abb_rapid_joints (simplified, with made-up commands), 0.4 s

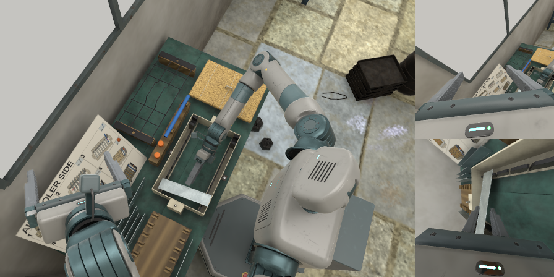R joints 53 51 -103 118 -123 11 80, 414 -47 67, 12 83 -55, -13 -54 -83, 32. L joints -10 139 49 94 -43 56 -10, 576 198 848, 66 -44 -61, -69 -68 -25, 128. Torso joints 924. Base. Camera 308 267 1460, 8 -36 -93, -92 -39 7
T_ROB_R: MoveAbsJ [52.6,50.8,-103.2,117.7,-122.8,10.8,80.5], v10, fine, tool0;
T_ROB_R: g_MoveTo 32.0;
T_ROB_L: MoveAbsJ [-10.4,139.1,49.1,94.5,-42.6,56.1,-10.2], v10, fine, tool0;
T_ROB_L: g_MoveTo 128.0;
Set_torso [923.6];
Set_base [0.0,0.0,0.0];

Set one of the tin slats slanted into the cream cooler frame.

T_ROB_R: MoveAbsJ [47.4,46.0,-98.2,114.1,-125.7,13.5,81.8], v100, fine, tool0;
